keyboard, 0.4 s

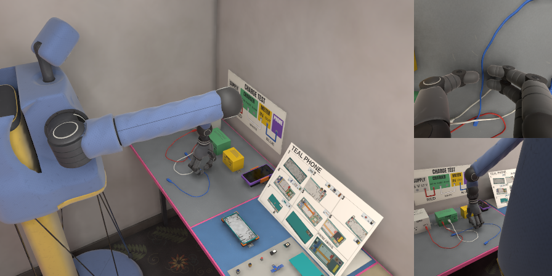R -24 1436 1565, -4 100 -4, -79 -6 -61, 14, tips 0 -19 157, 15 17 159, -15 18 159. Camera 1447, 0 62 79, 100 0 0

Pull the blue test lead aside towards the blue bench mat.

> f8 z2 thumb 0 -4 2 index 0 4 2 middle 0 3 2
